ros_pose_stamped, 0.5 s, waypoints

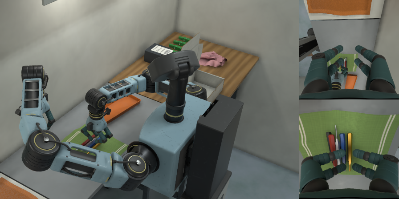R 414 -51 32, 0 0 -100, -100 3 0, 13, tips 19 -14 108, 19 15 108, -19 14 108, -19 -14 108. L 492 187 230, 0 0 -100, 100 -3 0, 27, tips 19 22 131, 19 -22 131, -19 -22 131, -19 22 131. Base. Camera -365 991 1162, 38 -73 -57, -86 -50 7
right_pose: {position: {x: 0.4142, y: -0.0510, z: 0.0318}, orientation: {x: -0.698, y: 0.716, z: -0.001, w: 0.000}}
right_gripper: {position: 0.0128}
right_thumb: {thumb_x: 0.0186, thumb_y: -0.0143, thumb_z: 0.1084}
right_index: {index_x: 0.0186, index_y: 0.0147, index_z: 0.1081}
right_middle: {middle_x: -0.0186, middle_y: 0.0145, middle_z: 0.1085}
right_ring: {ring_x: -0.0186, ring_y: -0.0141, ring_z: 0.1084}
left_pose: {position: {x: 0.4921, y: 0.1869, z: 0.2299}, orientation: {x: 0.716, y: 0.698, z: -0.003, w: 0.000}}
left_gripper: {position: 0.0273}
left_thumb: {thumb_x: 0.0186, thumb_y: 0.0220, thumb_z: 0.1313}
left_index: {index_x: 0.0186, index_y: -0.0215, index_z: 0.1312}
left_middle: {middle_x: -0.0186, middle_y: -0.0215, middle_z: 0.1312}
left_ring: {ring_x: -0.0186, ring_y: 0.0217, ring_z: 0.1309}
base: {forward: 0.0000, left: 0.0000, turn_left: 0.000}

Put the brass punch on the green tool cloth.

right_pose: {position: {x: 0.4366, y: -0.0470, z: 0.0612}, orientation: {x: -0.698, y: 0.716, z: 0.000, w: -0.001}}
right_gripper: {position: 0.0153}
right_thumb: {thumb_x: 0.0186, thumb_y: -0.0163, thumb_z: 0.1094}
right_index: {index_x: 0.0186, index_y: 0.0158, index_z: 0.1091}
right_middle: {middle_x: -0.0186, middle_y: 0.0148, middle_z: 0.1085}
right_ring: {ring_x: -0.0186, ring_y: -0.0161, ring_z: 0.1094}
left_pose: {position: {x: 0.4921, y: 0.1870, z: 0.2300}, orientation: {x: 0.716, y: 0.698, z: -0.002, w: 0.000}}
left_thumb: {thumb_x: 0.0185, thumb_y: 0.0215, thumb_z: 0.1311}
left_index: {index_x: 0.0186, index_y: -0.0219, index_z: 0.1313}
left_middle: {middle_x: -0.0186, middle_y: -0.0219, middle_z: 0.1313}
left_ring: {ring_x: -0.0186, ring_y: 0.0224, ring_z: 0.1313}
base: {forward: -0.0002, left: -0.0002, turn_left: 0.000}
